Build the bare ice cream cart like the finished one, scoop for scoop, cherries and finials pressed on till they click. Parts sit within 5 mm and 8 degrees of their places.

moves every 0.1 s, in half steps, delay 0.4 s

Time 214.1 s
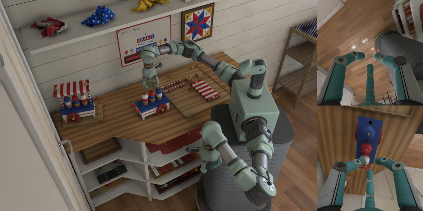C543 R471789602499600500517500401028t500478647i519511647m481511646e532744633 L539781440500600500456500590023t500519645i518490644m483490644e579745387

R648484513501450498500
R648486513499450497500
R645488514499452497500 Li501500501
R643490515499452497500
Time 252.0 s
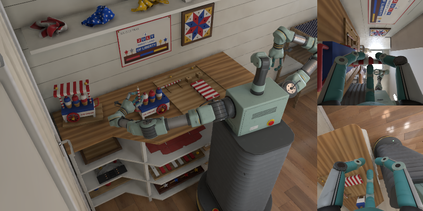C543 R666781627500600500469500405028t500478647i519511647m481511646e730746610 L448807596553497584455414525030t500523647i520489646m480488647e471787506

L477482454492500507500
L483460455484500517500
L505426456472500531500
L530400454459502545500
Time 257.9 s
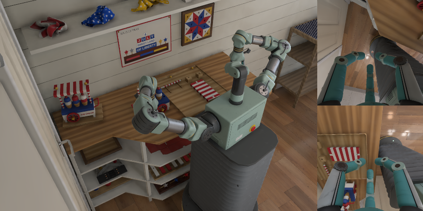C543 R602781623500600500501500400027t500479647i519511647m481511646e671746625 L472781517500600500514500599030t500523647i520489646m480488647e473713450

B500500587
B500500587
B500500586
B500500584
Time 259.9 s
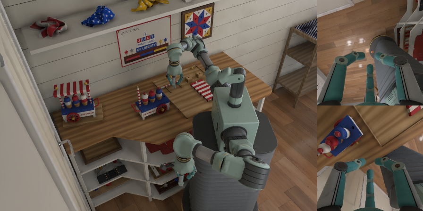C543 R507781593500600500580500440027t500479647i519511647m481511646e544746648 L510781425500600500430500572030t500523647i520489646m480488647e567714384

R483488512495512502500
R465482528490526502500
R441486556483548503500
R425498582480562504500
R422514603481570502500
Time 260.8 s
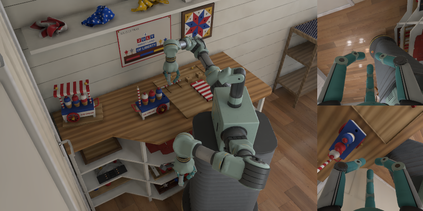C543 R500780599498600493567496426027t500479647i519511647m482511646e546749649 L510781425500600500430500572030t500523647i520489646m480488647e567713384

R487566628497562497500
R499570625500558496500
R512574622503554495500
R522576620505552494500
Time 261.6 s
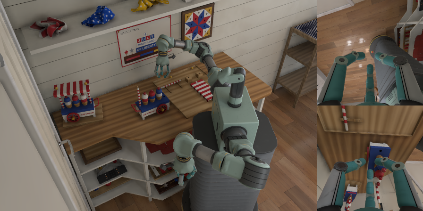C543 R488796636492599487504487401027t500479647i519511647m482511646e558762654 L510781426500600500430500572030t500523647i520489646m480488647e567713384

R559586597509540491500
R560590589509538491500
R560592580509534491500
R554588565508528493500e529524498
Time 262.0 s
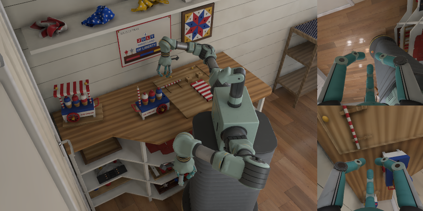C543 R493809654494599492478491403027t500479647i519511647m482511646e565768656 L510781426500600500430500572030t500523647i520489646m480488647e567713384

R545582550507520494500e523522497
R531566532504514495500
R518548517
R510530507
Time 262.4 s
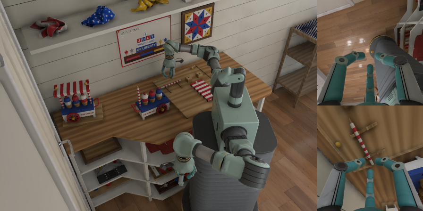C543 R501823669497600497458496409027t500479647i519511647m482511646e571771656 L510781426500600500430500572030t500523647i520489646m480488647e566713384

hold
hold
hold
hold
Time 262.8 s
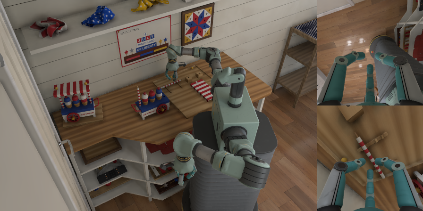C543 R507834676500600499449499414027t500479647i519511647m482511646e574774656 L510781426500600500430500572030t500523647i520489646m480488647e567713385

hold
hold
hold
R502494496
hold
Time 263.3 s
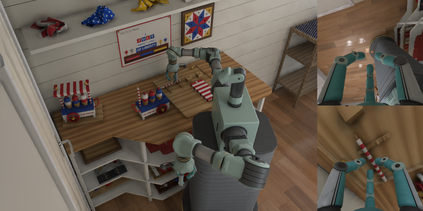C543 R507837676500600499449500414027t500479647i519511647m482511646e575774656 L510781426500600500430500572030t500523647i520489646m480488647e566713384

hold
R501496498
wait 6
R499502497502500501500
R497508497502498501500
R495512496
R495516496503498499500
R496522498
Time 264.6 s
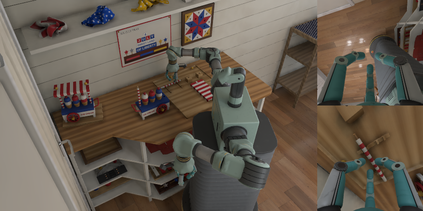C543 R507837676500600500449500414027t500479647i519511647m482511646e575774656 L510781426500600500430500572030t500523647i520489646m480488647e566713385

R500528500
R501528498
R503522499
R503514499
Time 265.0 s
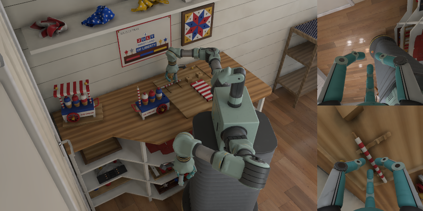C543 R506839676500600501450501414027t500479647i519511647m482511646e574774656 L510781426500600500430500572030t500523647i520489646m480488647e566713385

hold
hold
R501496498t500504500i496498500m503498500
Rt500505500i495497500
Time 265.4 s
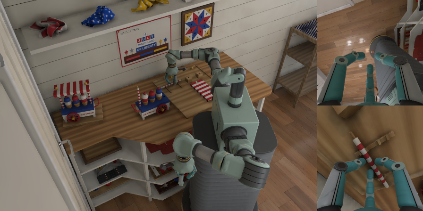C543 R506843676501600501450501413027t500479647i519511647m482511646e573774656 L510781426500600500430500572030t500523647i520489646m480488647e566713385

Rt500505500m504498500
Rt500501500i498499499m501500500
Rt500504498i495497497m504498498
Rt500507497i491494495m508495496
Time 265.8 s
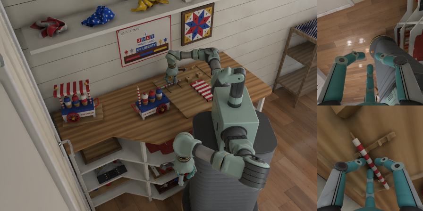C543 R506844676501600501450501413023t500481647i517510647m483510646e573774656 L510781426500600500430500572030t500523647i520489646m480488647e566713384

Rt500508496i489494494m510494495
Rm508497497
Rt500506497i488492494
Rm504502499
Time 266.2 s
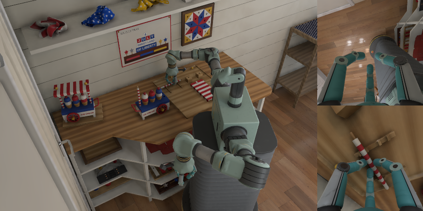C543 R506844676501600501450501413017t500484646i514509646m485508646e573774656 L510781426500600500430500572030t500523647i520489646m480488647e566713384

Ri489491494
Ri490491495
hold
R503494497t500505498i491492494m504504499
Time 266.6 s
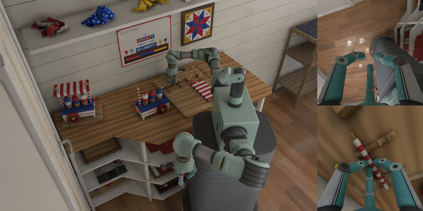C543 R506844676501600501450501413011t500487645i514509646m489504644e573774656 L510781426500600500430500572030t500523647i520489646m480488647e566713384

R503474499t500504499i492492495m503505500
R500450500502498501500t500503499i493492495m502505501
R492430512508486506500i492495496m502500499
R483422527517470515500t500502499i493495496m502500499
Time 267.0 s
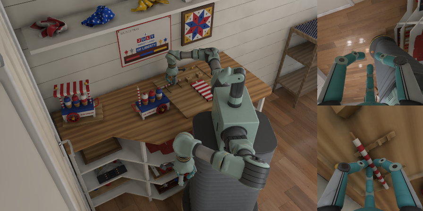C543 R506844676500600501450501413011t500487645i514509647m490504644e573774656 L510781426500600500430500572030t500523647i520489646m480488647e566713384

R471434544529454522500i493496497m501500499
R460448552539440529500e525514498
R452462553545432532500t500502499i494495497e532520497
R445468547548428533500m502502500
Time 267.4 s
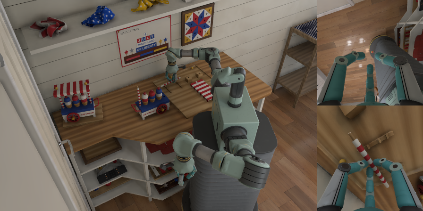C543 R505837677499600503453502412012t500487645i514509647m489505644e574774656 L510781426500600500430500572030t500523647i520489646m480488647e566713384

R443470538548428533500
R441468528548426533500
R440464514548426533500
R442460502550426534500i495495497e534530494
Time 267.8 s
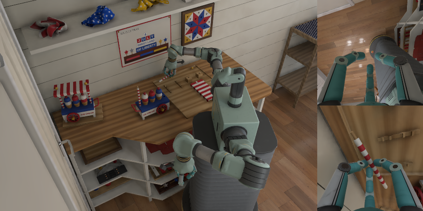C543 R499830685481596519480515403012t500487645i514509647m489505644e577775656 L510781426500600500430500572030t500523647i520489646m480488647e566713384

R445456490550426534500
R448454478549428536500
R452450465549428536500
R456448451549428536500
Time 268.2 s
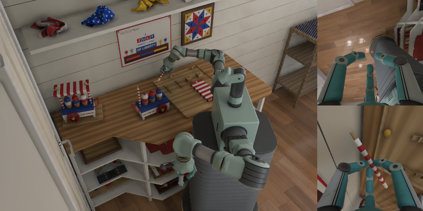C543 R489825690456585530513539409012t500487645i514509647m489505644e582778655 L510781426500600500430500572030t500523647i520489646m480488647e566713385

R462446439549428536500e535536487
R470444427549428536500
R479444417550428539500
R486444406550428541500
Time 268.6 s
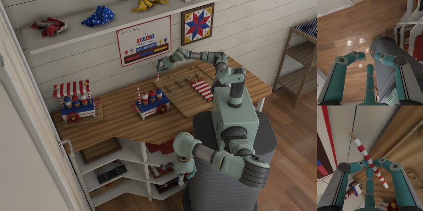C543 R480818687431566528535565432012t500487645i515509647m489505644e588783654 L510781426500600500430500572030t500523647i520489646m480488647e566713385

R497446397549428542500e528548482
R507446389549430542500e522566477
R518450380546430543500e516584470
R528454372545428545500e507592466
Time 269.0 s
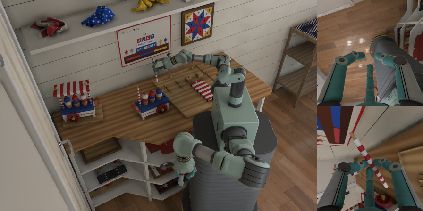C543 R474810676412546512541585467012t500487645i515509647m489505644e593788652 L510781426500600500430500572030t500523647i520489646m480488647e566713385

R540458366544428547500e502594463
R550462362542428548500e498590462
R559468362539428549500e493584462
R566476365535432549500
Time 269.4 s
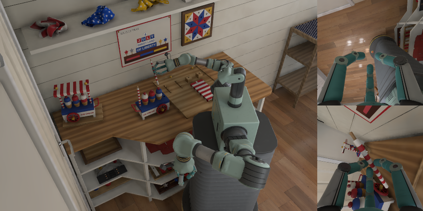C543 R475802659405527487527596502012t500487645i515509647m489505644e598796649 L510781426500600500430500572030t500523647i520489646m480488647e566713385

R565486378530438545500
R560494393525446540500
R543504416517460530500
R528508440512472521500
